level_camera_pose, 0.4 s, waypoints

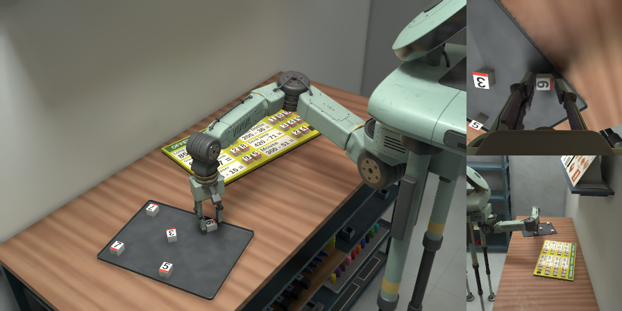R -105 984 1105, 0 100 0, 93 0 38, 40. Base. Camera 1025, -2 57 82, 100 4 0
R474746526500600500593500538040 B500500500

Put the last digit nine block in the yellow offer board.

R474748526500600500593500538025
